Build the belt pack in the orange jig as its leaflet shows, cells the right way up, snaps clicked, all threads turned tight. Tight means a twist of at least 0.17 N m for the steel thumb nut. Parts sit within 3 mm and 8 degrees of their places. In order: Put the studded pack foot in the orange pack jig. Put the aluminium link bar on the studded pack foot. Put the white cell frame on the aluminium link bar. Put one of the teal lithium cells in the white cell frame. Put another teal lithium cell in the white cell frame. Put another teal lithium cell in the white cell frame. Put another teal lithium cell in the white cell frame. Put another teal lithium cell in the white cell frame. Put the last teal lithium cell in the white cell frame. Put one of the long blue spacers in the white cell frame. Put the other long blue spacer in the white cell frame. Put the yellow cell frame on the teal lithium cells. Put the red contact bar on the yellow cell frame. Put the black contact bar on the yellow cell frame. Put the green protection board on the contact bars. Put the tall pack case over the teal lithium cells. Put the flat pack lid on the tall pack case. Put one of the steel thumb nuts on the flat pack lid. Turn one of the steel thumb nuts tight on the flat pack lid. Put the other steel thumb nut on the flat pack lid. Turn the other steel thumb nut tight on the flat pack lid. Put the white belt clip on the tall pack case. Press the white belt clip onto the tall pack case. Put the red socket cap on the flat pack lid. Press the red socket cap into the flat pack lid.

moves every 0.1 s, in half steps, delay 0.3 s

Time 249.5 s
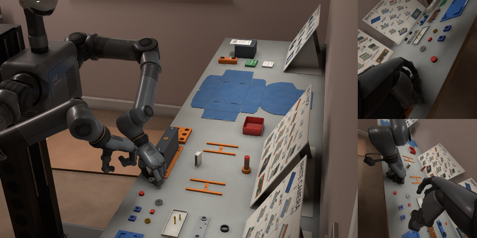C529 R452699536500600501587500549029t517516608i527578609m506544575r487540566e346675518 L470743579505600505427500569011t517473607i526435609m506456575r487460567e465658674

L500480500m500500497r500500497
L500464500m500500497r500500497
L500452500t501495499i500504498m500500497r500500497
L500430500i500505498m500500497r500500497
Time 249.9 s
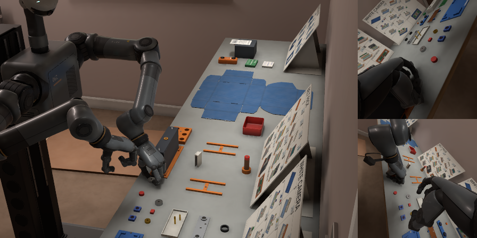C529 R452699536500600501587500549029t517516608i527578609m506544575r487540566e346675518 L470742579505600505427500569010t517473607i525437609m506456571r487460563e465657674

L502412501m500500497
L504406508500496500500m500500497r500499497
L504416517500492500500
L509434530500488500500m500499498
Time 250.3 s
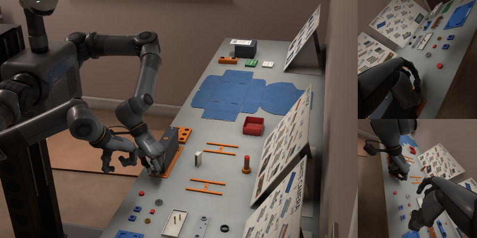C529 R452699536500600501587500549029t517516608i527578609m506544575r487540566e346675518 L471729579505600505427501569009t517472608i525437609m506456567r487460560e466652676

L514454543500482500500m500499498r500499499
L522474562500474500500
L527486577502470501500
L530494587502466501500
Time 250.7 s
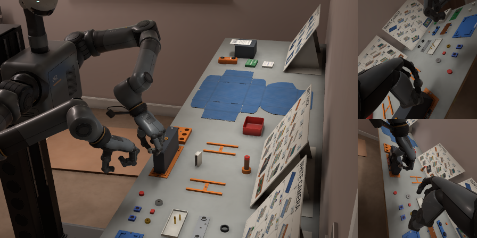C529 R452699536500600501587500549029t517516608i527578609m506544575r487540566e346675518 L472713583505600505423501563009t517472608i525438609m506455564r487459557e465643681

L532498591500462500500
L532502593500462500500
L532500593502462501500
L532500591502462501500
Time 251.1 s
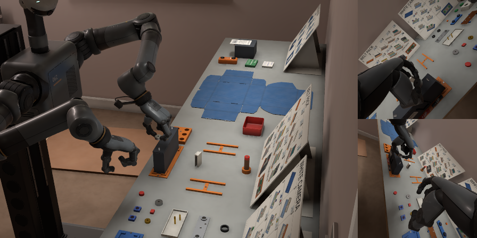C529 R452699536500600501587500549029t517516608i527578609m506544575r487540566e346675518 L478710600503600506410501544010t517472608i525438609m506455563r487458557e465638692

L530502587502464501500
L524502572503470500500
L518504551503478500500
R500500500 L511512530500486500500
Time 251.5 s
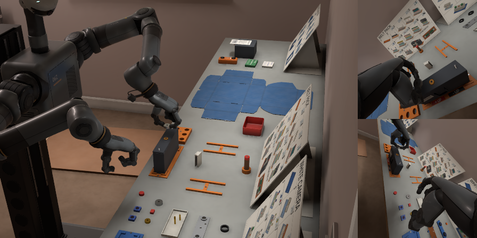C529 R452699536500600501587500549029t517516608i527578609m506544575r487540566e346675518 L485710619501600506401500517010t517472608i525438609m506455563r487458557e464637705

L506518515
L502514507
hold
hold
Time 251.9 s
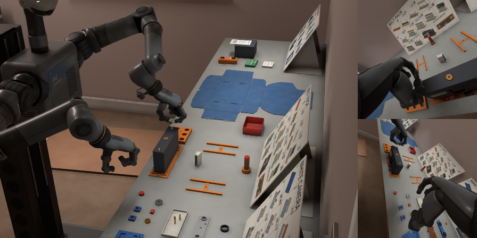C529 R452699536500600501587500549029t517516608i527578609m506544575r487540566e347675518 L488712629500600506400500502010t517472608i525438609m506455563r487458557e462637712

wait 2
Ri500501501m500500501
Rt500496507i500507509m500501512
Rt499487513i501517514m500510531
Rt500476513i502522512m500538546
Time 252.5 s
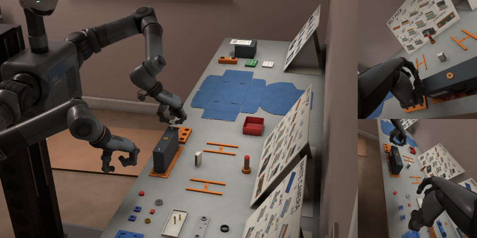C529 R452699536500600501587500549029t517516608i527578609m506544575r487540566e347675518 L488713630500600507400500503010t517472608i525438609m506455563r487458557e462638713

Rt500476506i501517505m500560536
Rm500546517
Ri500505499m500528502
Rt500498500m500511499
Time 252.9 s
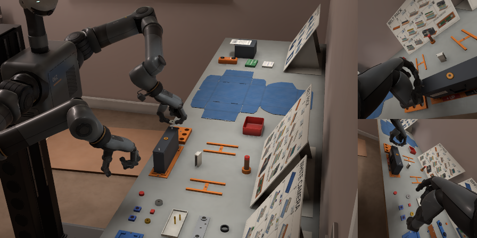C529 R452699536500600501587500549068t517497623i528599624m506565617r487540566e347675518 L488713630500600507400500503010t517472608i525438609m506455563r487458557e462638713

hold
hold
R505500512503506500500t500513502i499490502m500493500
R512502526507512501500t500512502i498484502m500488500 Lt503495498r500499500
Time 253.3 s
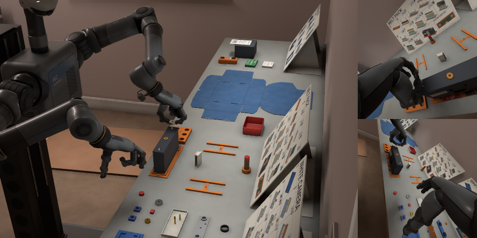C529 R452699536500600501587500549096t517487622i529606623m506605625r487540566e347675518 L488713630500600507400500503010t517472608i525438609m506455563r487458557e462638713

R520504542514518501500t500511501i499485501m500488500 L500500500
R525506554517524501500t500510500i499490500m500488500
R530508561519528502500t500511500i499490500m500488500e515484494
R530508564522528502500t500510500i500496500m500489500e518480494
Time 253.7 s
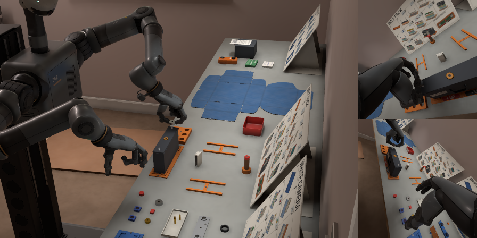C529 R454700539499600504590499543081t517498624i528594625m506597624r487540566e347674517 L488713630500600507400500503009t517472608i525438609m506455563r486457556e462638713

R530508564522528502500t500505500i500497500m500495500e518488494
R531508567522530502500t500499500i500501500m500499500e525492495
R531508567520530501500t500503500i500498500m500499500r500500499
R529510565520530501500t500501500i500499500r500500501
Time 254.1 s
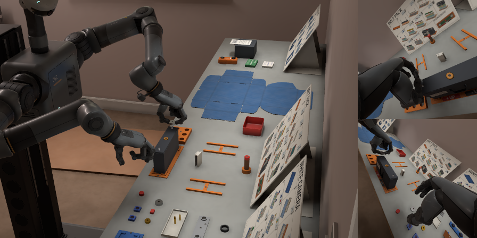C529 R459701551499599517596496527060t517508624i527584625m506585624r487540566e350671516 L488713630500600507400500503010t518472608i525437609m506455563r486457557e462638713

R529510565522530502500i500500499r500500501
R530508564523530501500t500505500i500498500m500496500r500500499
R529508563523530501500t500501500i500500499m500499500r500500499
R526508560520528501500t500505500i500497500m500498500
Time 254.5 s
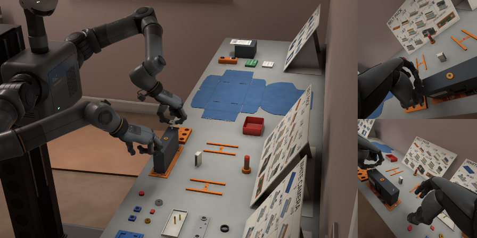C529 R467703567503594533600496501056t517511624i527583625m506583625r487540567e357671515 L488713630500600507400500503010t518472608i525437609m506455563r486457557e462638713

R522508549514522501500t500498500i500499500m500502500r500500501
R516508537512516502500
R509516523507510501500
R504520511504506498500 Lt500495498
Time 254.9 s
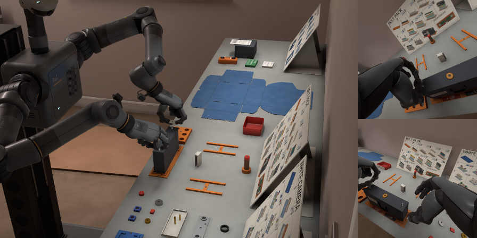C529 R472705579510589544598498482052t517513624i527582624m506581625r487540566e366680516 L488713630500600507400500503010t518472608i525437609m506455563r486457557e462638713

R500516503503502500500
hold
hold
hold
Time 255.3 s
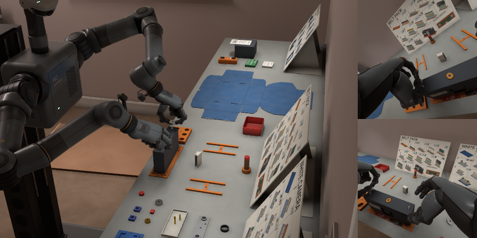C529 R475708585513587548596500473054t517512624i527582625m506582625r487540567e371687519 L488713630500600507400500503009t517472608i525437609m506455563r486457557e462638713

hold
R504516508
R509536518
R509546523
R508546525
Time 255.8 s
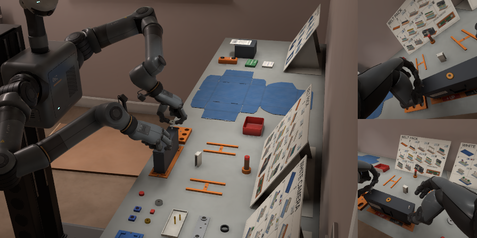C529 R475708585513586549596500474054t517512624i527582625m506582625r487540567e370687519 L488713630500600507400500503009t517472607i525437609m506455563r486457557e462638713

R507544524
R505536519
R503522513
hold
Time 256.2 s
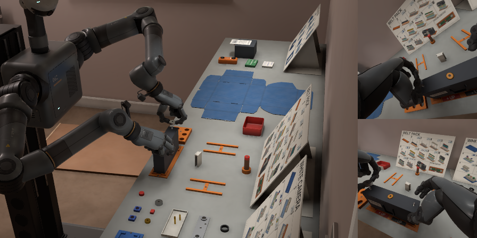C529 R477717590513586549597500474054t517512624i527582625m506582625r487540567e373694522 L488713630500600507400500503009t517472607i525437609m506455563r486457557e462638713

hold
Rt500503500i500497500m500497500
Rt500505500i500495500m500495500
Rm500495500
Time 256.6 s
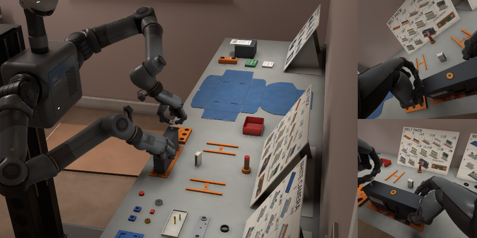C529 R478722593513586549597500474054t517512624i527582625m506582625r487540567e374697524 L488713630500600507400500503009t517472607i525437609m506455563r486457557e462638713

Rt500504500i500495500m500495500
Rt500504500i500495500m500495500
Rt500504500i500495500m500495500
Rt500504500i500495500m500495500
Rt500499500i500495500m500495500
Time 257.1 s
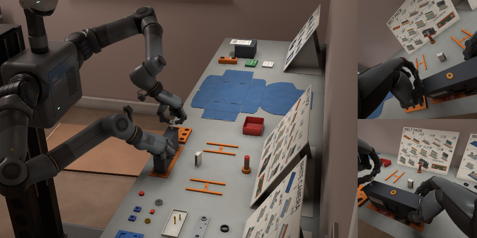C529 R478722593513586549597500474044t517516624i526576625m506577625r487540567e374697524 L488713630500600507400500503009t517472607i525437609m506455563r486457557e462638713

Rt500506499i500497499m500498499
Rt501519496i499493498m500493497r500500498
Rt502532491i499488497m500489496r500500497
Rt503533490i499485496m500486495
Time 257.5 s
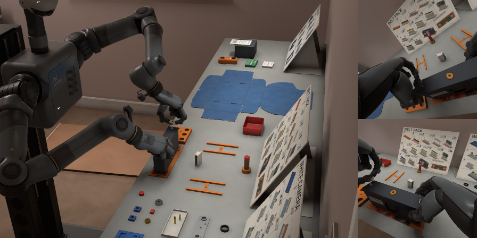C529 R478722592513586549597500474038t517518624i526572625m506572625r487540567e374697524 L488713630500600507400500503009t517472607i525437609m506455563r486457557e462638713

Rt504533490i499483496m500484495r500500497
R500502500r500500497
R500504500r500500497
Rr500500497
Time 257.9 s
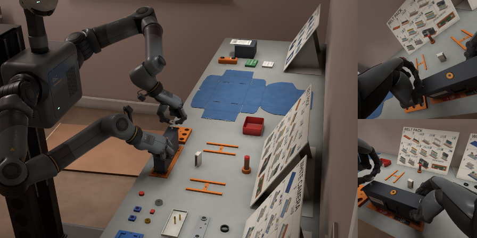C529 R478722592513586549597500474034t516521623i526571624m506571624r487540565e374697524 L488713630500600507400500503009t517472607i525437609m506455563r486457557e462638713

hold
Rr500501497
hold
hold
Rr500501499 Le496484492
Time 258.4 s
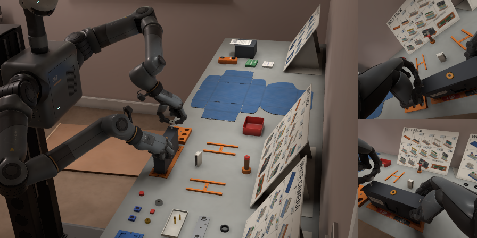C529 R478722592513586549597500474034t517521624i526571625m506571624r487540560e374698524 L488713630500600507400500503009t517472607i525437609m506455563r486457557e462638713

Le491458482
R500504500 Le486442473
Rr500501499 Le481438469
Le475422458
L501496498e472428459
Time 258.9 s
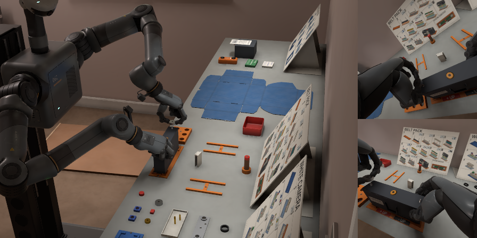C529 R478722592513586549597500474034t517520624i526571625m506571624r487542557e374697524 L488714630500600507400500503009t517472607i525437609m506455563r486457557e461634711

Le473442460
Lt502496499e469444456
Le467446455
Le475462467
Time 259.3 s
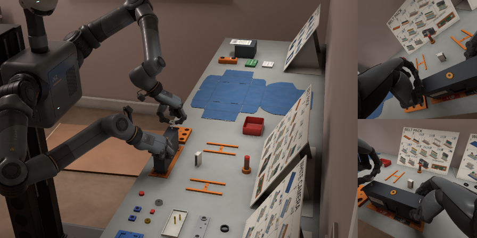C529 R478722592513586549597500474034t517520624i526571625m506571624r486543556e374697524 L488714630501600507400500502009t517472607i525437609m506455563r486457557e457620704

hold
hold
hold
L500510500503500500500
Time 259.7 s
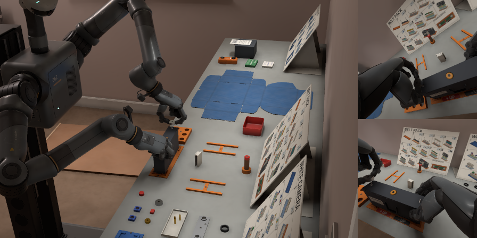C529 R478722592513586549597500474034t517520624i526571625m506571624r486543556e374698524 L488713630501600506400501502009t517472608i525437609m506455563r486457557e450610696

L500520500
L500524500
L500520500
hold
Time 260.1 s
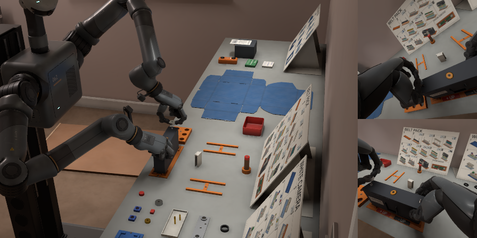C529 R478722593513586549597500474034t517520624i526571625m506571624r486543556e374697524 L488714630500600507400500502009t517472608i525437609m506455563r486457557e451610695

hold
hold
L502502501
hold
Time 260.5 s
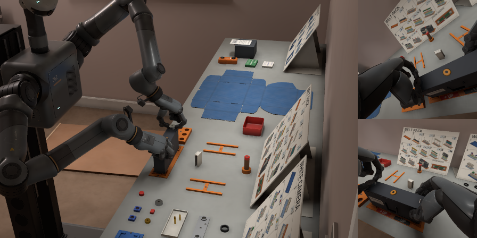C529 R478722593513586549597500474034t517520624i526571625m506571624r486543556e374698524 L488718630500600508400500502009t517472608i525438609m506455563r486457557e452611693

hold
L502500501t501497499i500504498
L502498501t500499500i500501500
Lt500501500i500499500
hold
L500500500497498500500t500501500i500499500
L500500500492498501500t500502500i500499500
L502500501489500501500t500505500i501494500m500500501
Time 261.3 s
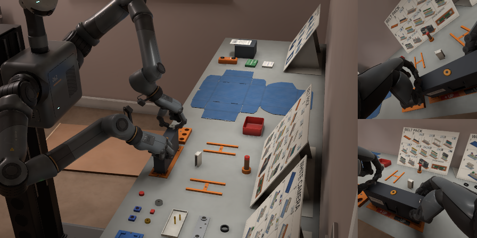C529 R478722593513586549597500474034t517520624i526571625m506571624r486543556e374698524 L488718630501600508400500502011t517473608i525437609m506455563r486457557e452611693

L500500503489502501500t500506501m500501505r500501504
Lt500503500m500500506r500503506
Lt500500499m500500506r500502507
Lm500500506r500501505
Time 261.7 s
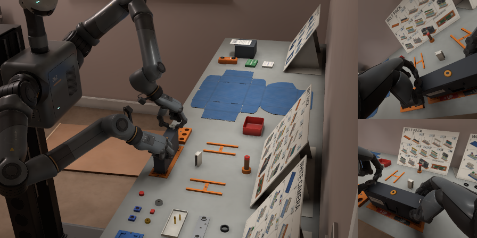C529 R478722593513586549597500474034t517520624i526571625m506571624r486543556e374698524 L488718630500600503400500502015t517476608i526434609m506455563r486457557e452612696

Lm500501505r500500504
L500500500500492500500t500499500m500501504
L500500500500454500500r500500502
L498502499500416500500m500500501e506508430
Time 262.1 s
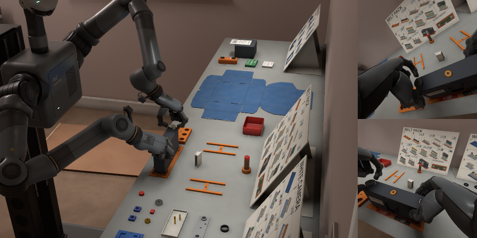C529 R478722592513586549597500474034t517520624i526571625m506571624r486543556e374698524 L488718630500600500400500502019t517478608i526430609m506456571r487459564e452612697

L497502497500396500500
L497500497500392500500
L496500499500392500500
L496502499499392502500
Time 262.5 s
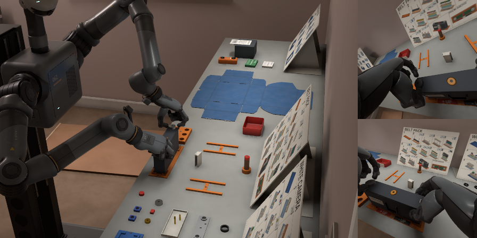C529 R478722593513586549597500474034t517520624i526571625m506571624r486543556e374698524 L488718630500600500404500471018t517478608i526430609m506457575r487460567e453612690

L497502497499392502500e516544459
L498502496500394500500
L499500494500394500500
L501500496499394502500
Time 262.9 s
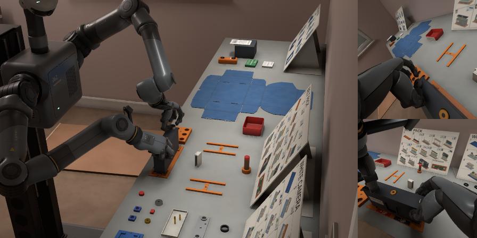C529 R478722593513586549597500474034t517520624i526571625m506571624r486543556e374698524 L487718630500600500455500411018t517478608i526430609m506456575r487460567e456620677

L504500498499394502500
L503502500499394502500e518536520
L501502498500394500500
L503500497498392499500
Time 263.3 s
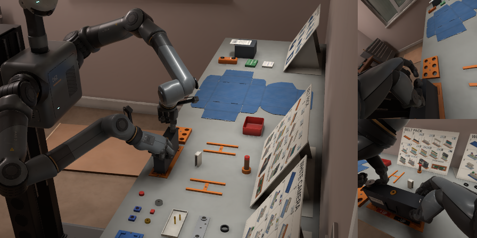C529 R478722592513586549597500474034t517520624i526571625m506571624r486543556e374698524 L487718629500600500532500405018t517478608i526430609m506456575r487460567e460631673

L504500498497392500500
L506500499497394500500
L506500499497394500500e503490578
L506500499497392500500
